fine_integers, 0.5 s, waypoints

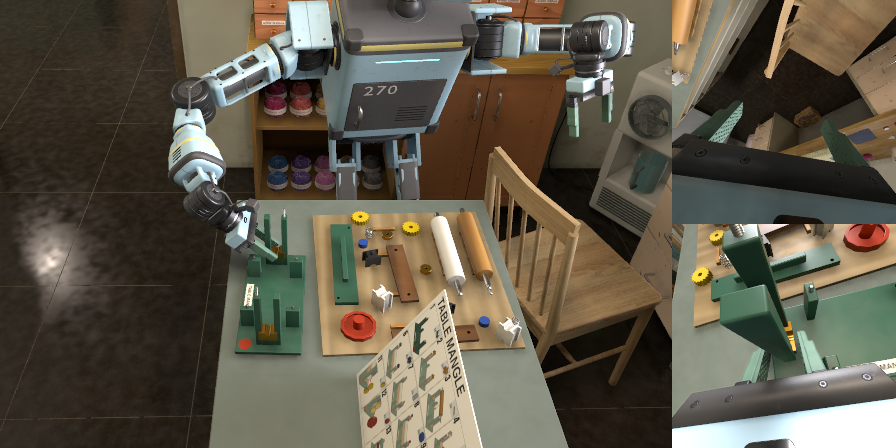R 508 -394 55, 12 71 -70, 98 -17 0, 37. L 443 385 311, 31 15 -94, -42 91 1, 110. Base. Camera 1658 -474 1128, -74 15 -65, 17 98 4
50802,-39406,5450,-19208,-16128,-8109,3732,44345,38519,31071,-6057,27265,1193,11000,0,0,0

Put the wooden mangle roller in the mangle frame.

50549,-40884,6950,-19219,-16124,-8141,3731,44412,38468,31042,-6058,27265,1193,11000,0,-1,1
